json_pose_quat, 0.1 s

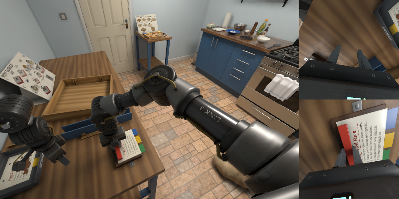R 473 76 45, 0 0 -100, 21 -98 0, 21. L 430 292 118, 1 0 -100, 74 67 1, 52. Base. Camera 127 -20 659, 72 -17 -67, -23 -97 0
{"right": {"position": [0.473, 0.076, 0.045], "rotation": [0.001, 0.995, 0.103, 0.001], "gripper": 0.021}, "left": {"position": [0.430, 0.292, 0.118], "rotation": [0.003, 0.404, 0.915, 0.003], "gripper": 0.052}, "base": [0.000, 0.000, 0.000]}

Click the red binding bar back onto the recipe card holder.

{"right": {"position": [0.473, 0.076, 0.043], "rotation": [0.002, 0.995, 0.103, 0.000], "gripper": 0.000}, "left": {"position": [0.433, 0.293, 0.117], "rotation": [0.002, 0.404, 0.915, 0.002]}}
